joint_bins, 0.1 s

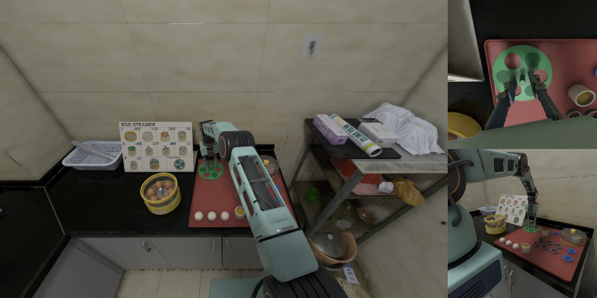R joints -14 75 10 43 -11 62 7, 682 197 38, 0 -1 -100, 24 -97 1, 32. Torso joints 383. Base. Camera 4 133 763, 75 -2 -66, -2 -100 0

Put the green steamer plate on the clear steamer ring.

128 128 128 128 128 128 128 0 128 128 128 128
